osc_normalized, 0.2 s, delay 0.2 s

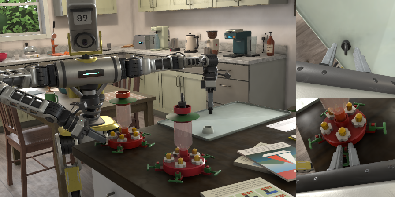R 426 -43 32, 19 80 -57, 97 -23 0, 15. L 233 543 54, 0 -1 -100, 88 -47 0, 42. Base. Camera 1742 -346 486, -91 34 -22, 36 93 -5

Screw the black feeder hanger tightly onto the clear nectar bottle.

[0.000, 0.000, 0.000, 0.000, 0.000, 0.000, 0.99, 0.002, -0.001, -0.037, 0.000, 0.000, 0.000, 0.24, 0.000, 0.000, 0.000]
